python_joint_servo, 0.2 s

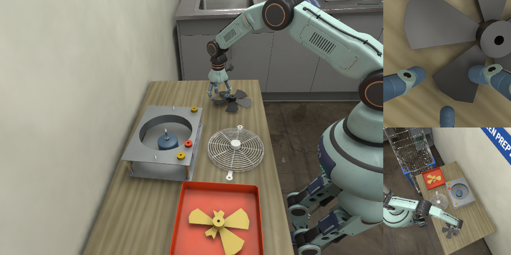R joints 40 57 70 5 49 -148, 466 -409 844, 0 0 -100, -26 97 0, 54, tips 0 -35 146, 30 17 147, -31 18 147. Torso joints 303. Base. Camera 449 660 1563, 11 -75 -65, -99 -9 -7
arm.servo_j([0.701, 0.999, 1.218, 0.086, 0.850, -2.590])
arm.gripper.move(0.054)
arm.move_thumb(0.000, -0.035, 0.146)
arm.move_index(0.030, 0.017, 0.147)
arm.move_middle(-0.031, 0.018, 0.147)
torso.move(0.303)
base.move(0.000, 0.000, 0.000)

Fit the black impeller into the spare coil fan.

arm.servo_j([0.713, 0.963, 1.263, 0.088, 0.842, -2.595])
arm.move_middle(-0.031, 0.017, 0.147)
